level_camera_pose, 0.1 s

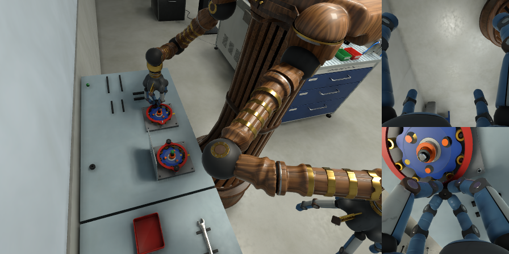R -119 846 890, 0 100 1, -63 0 78, 20, tips 0 -20 179, 19 0 178, 0 20 179, -20 -1 179. L 510 653 178, 0 100 0, -85 0 52, 195, tips 0 110 179, 110 0 179, 0 -110 179, -110 0 179. Base. Camera 1763, 7 77 64, 100 -9 0
R470711472500600501437500578020t500500500i500500500m500500500r500500500 L628663295500600500415500552195t500500500i500500500m500500500r500500500 B500500500

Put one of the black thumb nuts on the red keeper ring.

R470712472500600500432500573007t500499500i501500500m500501500r499500500 L627663295
